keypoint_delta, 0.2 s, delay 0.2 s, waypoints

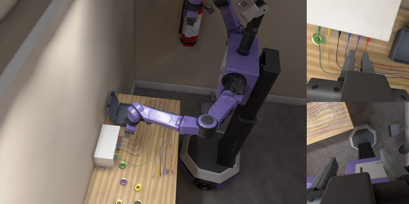R 234 810 1212, 0 100 0, 24 0 97, 94. L -78 1219 820, -25 97 2, 7 0 100, 17. Base. Camera 1333, 4 76 65, 100 -5 0

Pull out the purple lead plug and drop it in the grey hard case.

R501500500 L476568502499501499499501499 B500500500
